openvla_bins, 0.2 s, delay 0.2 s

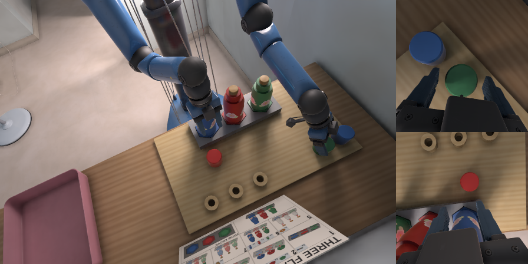R 43 -18 706, 26 62 74, -89 46 -7, 51. L 461 36 751, 57 55 61, -47 83 -31, 80. Base. Camera 829, -15 -43 -89

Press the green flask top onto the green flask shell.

128 128 128 128 128 128 139 129 132 136 128 128 128 217 128 128 128
